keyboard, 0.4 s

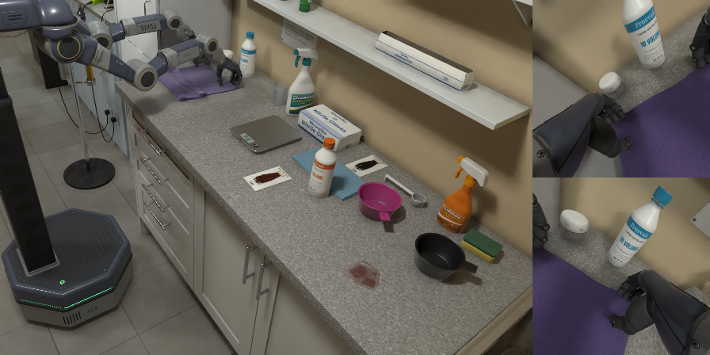R -77 865 1721, -1 99 11, 80 -5 59, 38, tips 15 21 124, 21 73 125, 4 74 125, -12 74 121, -28 76 109. L -199 866 1880, 9 99 -4, -80 5 -60, 37, tips 15 -21 124, 21 -73 125, 4 -73 125, -12 -74 122, -28 -76 109. Base. Camera 1797, 6 62 78, 99 -10 0

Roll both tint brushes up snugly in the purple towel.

R> d1 f5 w1 L> d1 f5 w1 x1
